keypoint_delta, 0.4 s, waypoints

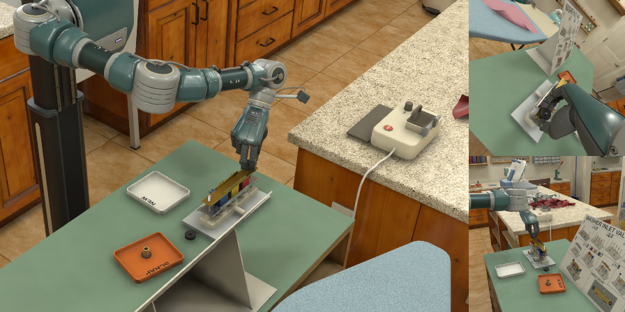R 103 1084 1445, 0 100 1, -38 1 -92, 22, tips 15 29 124, 24 65 125, 6 66 126, -10 43 56, -22 41 51. Base. Camera 2045, 3 59 80, 100 -5 0

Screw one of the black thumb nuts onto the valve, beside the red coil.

R498498500459500500541500500t500498500i500502500m500500499r500500500l501499501 B500500500
